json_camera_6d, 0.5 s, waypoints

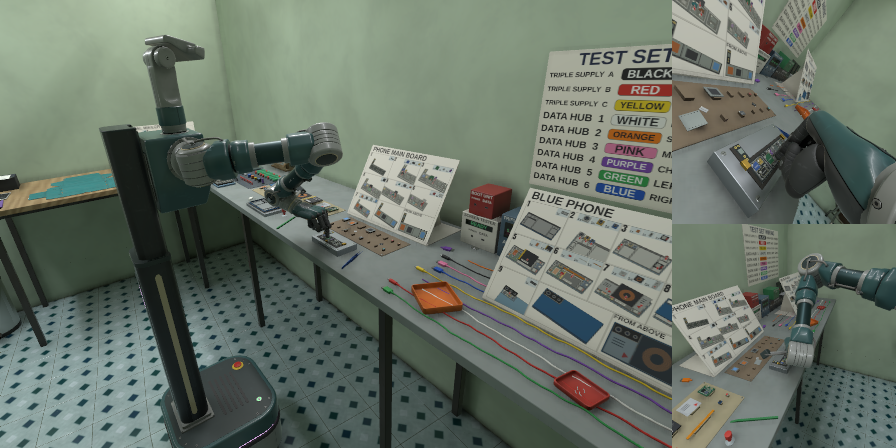R -32 37 1260, 42 89 16, 77 -26 -59, 0, tips 21 44 80, 17 47 124, 6 43 75, -10 40 66, -22 38 60. Base. Camera 565, -5 -92 -39
{"arm": {"position": [-0.032, 0.037, 1.260], "rotation": [0.486, -0.366, 0.794, 0.767, -0.257, -0.588], "gripper": 0.000, "thumb": [0.021, 0.044, 0.080], "index": [0.017, 0.047, 0.124], "middle": [0.006, 0.043, 0.075], "ring": [-0.010, 0.040, 0.066], "little": [-0.022, 0.038, 0.060]}, "base": [0.000, 0.000, 0.000]}

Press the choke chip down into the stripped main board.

{"arm": {"position": [-0.032, 0.043, 1.262], "rotation": [0.482, -0.365, 0.796, 0.770, -0.257, -0.584], "gripper": 0.000, "thumb": [0.021, 0.044, 0.080], "index": [0.017, 0.048, 0.125], "middle": [0.006, 0.044, 0.075], "ring": [-0.010, 0.040, 0.066], "little": [-0.022, 0.039, 0.060]}, "base": [0.000, 0.000, 0.000]}
